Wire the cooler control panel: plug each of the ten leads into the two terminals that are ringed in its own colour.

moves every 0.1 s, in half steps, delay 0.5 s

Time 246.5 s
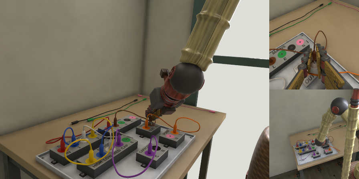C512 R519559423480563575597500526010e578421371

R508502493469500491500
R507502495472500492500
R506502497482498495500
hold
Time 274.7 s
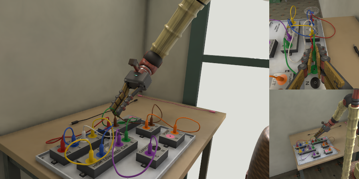C512 R488555418453561437420500560009e575433420

R485502533
R493498514
R506490485
R512480468
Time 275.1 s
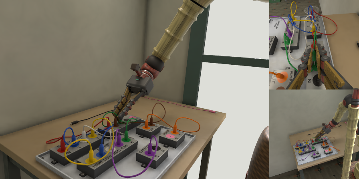C512 R490559418452561437420500560009e575435421

R510472472
R503478481
R499488493
hold
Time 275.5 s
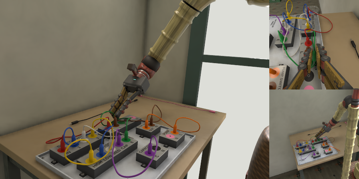C512 R487560423453561436420501560009e573438424

hold
hold
R503498499
R506508501
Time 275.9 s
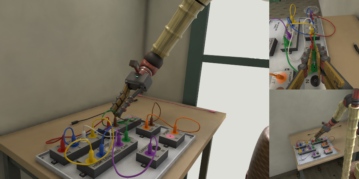C512 R488556418453562437420500560009e575433420

R507520504499500502500
R506522505
R503520504
R500512500
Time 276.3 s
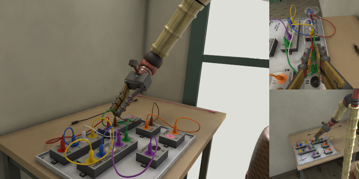C512 R488555418453562437420500560009e575433420

Re484506510
hold
hold
R504502502502500496500
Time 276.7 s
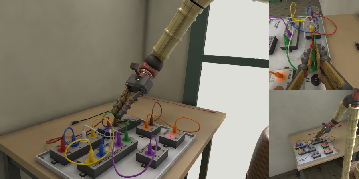C512 R489559419453561436420500560009e574435422

R504500505505500496500
R506498505513502493500
R510496507520502488500
R511496508523500482500
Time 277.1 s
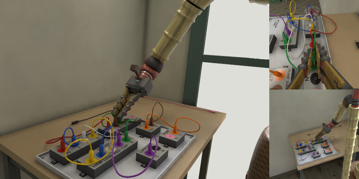C512 R489560419452561436420500560009e573436423

R510498507524500481500
R506494505525500482500
R507494504525498482500
R507494504525498482500
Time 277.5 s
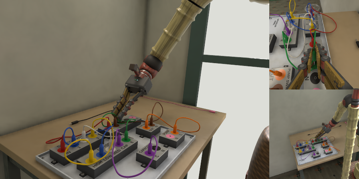C512 R489560419454564439420500560009e574434421

R504498505523500482500
R503498504514500489500
hold
hold
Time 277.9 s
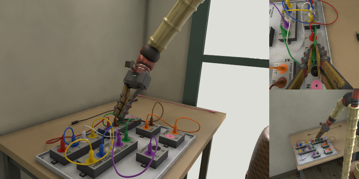C512 R491560421464580452420501560009e576428414

hold
R502482496495500506500
R501470494488500510500
R499474493481500515500
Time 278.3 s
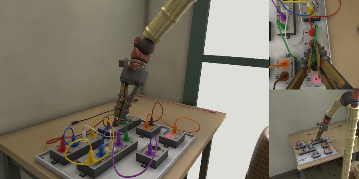C512 R491560422474590465420501560009e575425408

R497488492476500517500
R495494493472500519500
R493494492474500520500
R496492491476502519500
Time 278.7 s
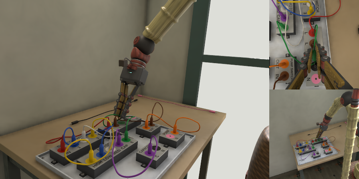C512 R491559422473589464420500560009e576424408

R497494492478502516500
R499496493482500513500
R499496497488500510500
hold
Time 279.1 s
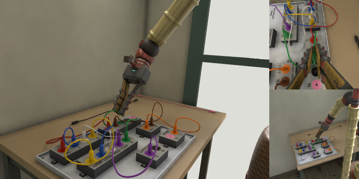C512 R490555420463578450420501560009e577426413

R504496497497500501500
hold
hold
R506512505
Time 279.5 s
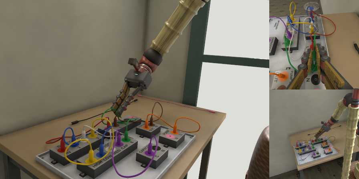C512 R489555418454564439420500560009e576431419

R509524509
R507526508
R503516504
R503508499502500501500
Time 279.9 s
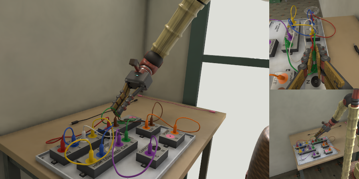C512 R489555418453561437420501560009e576432420

hold
R503502499
hold
hold
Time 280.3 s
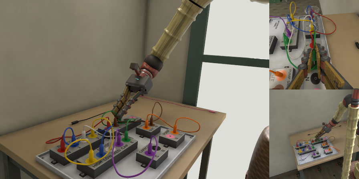C512 R489559420453561436420501560009e574435422

R505500503504500497500
R506500505505500496500
R509498509512500490500
R511496510518500487500
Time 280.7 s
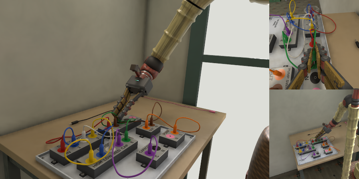C512 R489560420453561437420500560009e574435423

R511498508524500483500
R511500508525500482500
R512500508526500480500
R510502507526500480500
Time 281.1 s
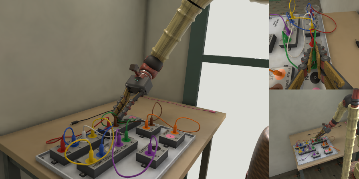C512 R489560420454563438420501560009e574435422

R509502505525500482500
R507502504524500483500
R505500503517500489500
hold
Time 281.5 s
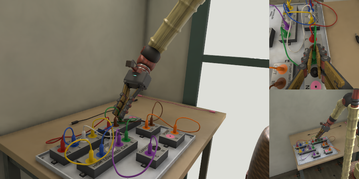C512 R490559421462578449420500560010e576429416

hold
R503500499504500500500
R500500496507500499500
R500506496505500498500
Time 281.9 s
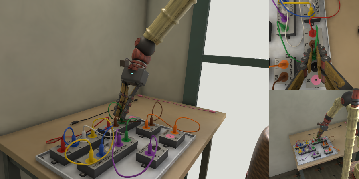C512 R491560422473589463420500560010e576426409

R502512496
R502516496
R502518496
R502518496
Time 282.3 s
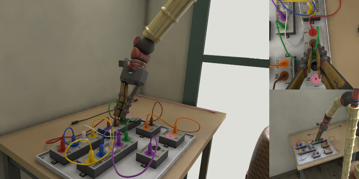C512 R491560422474590466420500560009e576425408

hold
hold
R503506499
R502500501500500500510
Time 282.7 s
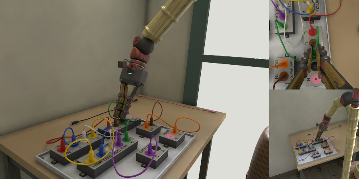C512 R491560422474591467420499560010e575425407

R502498501500500500508
hold
hold
hold
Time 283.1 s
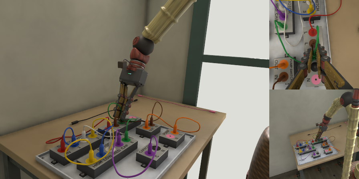C512 R491561422475591467420499560009e575425407

hold
hold
hold
R503496499
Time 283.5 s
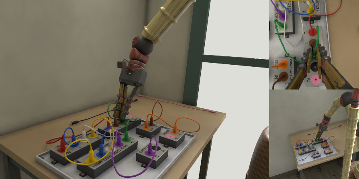C512 R491561422475591467420500560013e575425407

hold
hold
R505490503505500496500
R509482505511500492500
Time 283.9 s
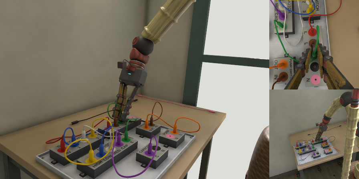C512 R491561422475591467420500560018e575425407

R509478505512500490500
R509482505511500492500
R504490505507500495500
R504494502
hold
R503496499500500500482
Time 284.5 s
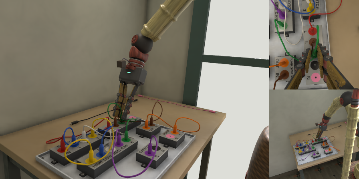C512 R491559422478593470420500560018e576424406

hold
hold
hold
R504498502
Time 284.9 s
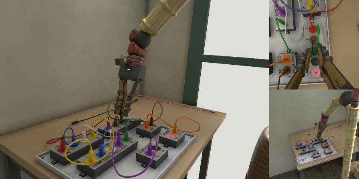C512 R492557423482595475420500560018e576422404

hold
hold
hold
hold
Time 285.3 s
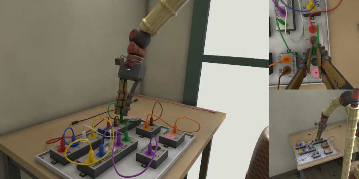C512 R492557423482595475420500560009e576422403

hold
hold
R502500501
R502504501
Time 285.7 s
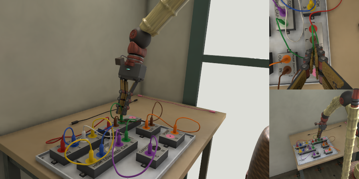C512 R492557423482595475420500560001e576422404

R504510500
R505514498
R505518496
R505522494
R505524496
R505528498
R504524497
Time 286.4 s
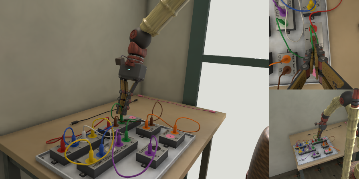C512 R492557423481595475420500560001e576423404

R505524496
hold
hold
R504508497
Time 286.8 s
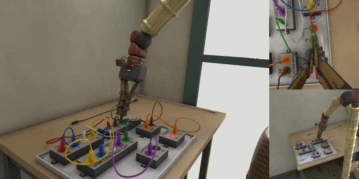C512 R493558423481595475420500560001e575423404

R503494499
R500490500
hold
R503492499
hold
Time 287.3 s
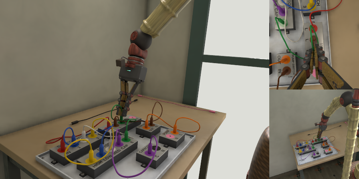C512 R493558423481595475420500560001e575423404

R503492499499500502516
hold
hold
hold
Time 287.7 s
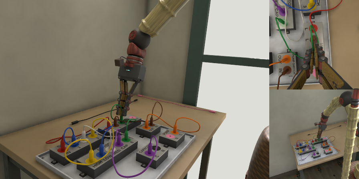C512 R492558423483595475420501560001e576423404

hold
hold
hold
hold
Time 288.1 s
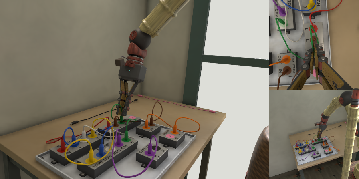C512 R492558423482595475420501560001e576423404

R504498502
R511494513
R519490524
R517492520
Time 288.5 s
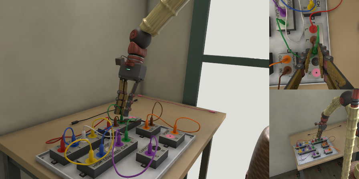C512 R492557423482595475420500560022e576422404

hold
hold
R501496498
R504490502
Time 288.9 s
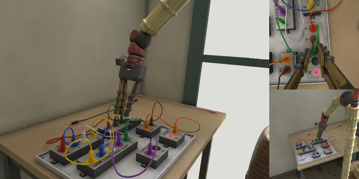C512 R493557424482595475420500560022e577422404

R511460513
R518428525504500497500
R518406539517500489500
R515404553529498479500
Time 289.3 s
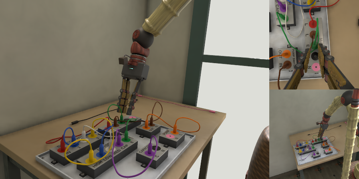C512 R495557426482595475420500560022e578422405

R511428578527498478500
R509460604523498482500
R513484619515496488500
R513492622511496492500
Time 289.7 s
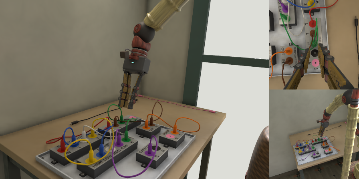C512 R497549429482595476420500560022e582419404

R515498618507498495500
R516498617507498495500
R516498617509496496500
R513500617509496496500
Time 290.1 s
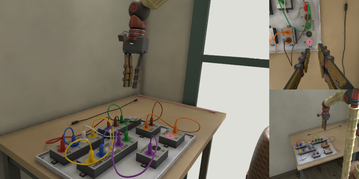C512 R499534445496600494419500559022e583417403

R515502618509498496500
R513506617508498497500
R513520613508496497500
R514538607507496495500
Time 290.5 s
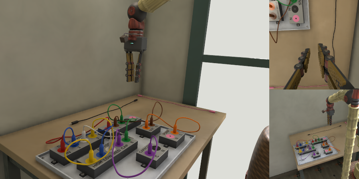C512 R502533471501600500418501557022e580423414

R514562595507498495500
R510580580508498497500
R509588556508498497500
R507586538508498497500
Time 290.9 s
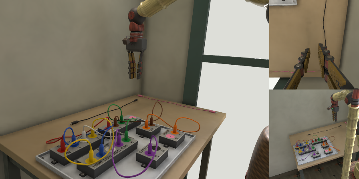C512 R504534497504600505417500556022e577433427

R506572523
R503552515
R503528508
hold
